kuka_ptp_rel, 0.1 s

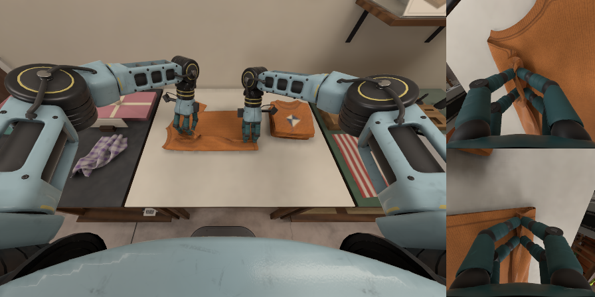R joints 92 16 -111 62 -61 92 39, 480 -107 31, -43 -2 -90, -90 -4 43, 0, tips 19 -8 131, 19 7 132, -19 5 132, -19 -9 132. L joints 97 18 -113 63 -67 93 21, 507 146 51, -33 12 -94, 88 -33 -35, 0, tips 20 1 130, 19 -14 130, -19 -5 132, -19 10 131. Torso joints 627. Base. Head 0 57. Camera 125 0 514, 54 0 -84, 0 -100 0

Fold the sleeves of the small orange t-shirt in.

L: PTP_REL {A1 0.40, A2 1.33, A3 0.00, A4 2.22, A5 -0.03, A6 -0.99, A7 1.96}
